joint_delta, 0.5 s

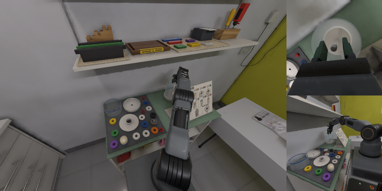R joints 38 63 37 11 48 -19, 655 -428 202, 50 -21 -84, -40 -92 -1, 45. Torso joints 511. Base. Camera 18 138 745, 69 -25 -68, -33 -94 0

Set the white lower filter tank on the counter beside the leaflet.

R500502505501494498463 B500500500
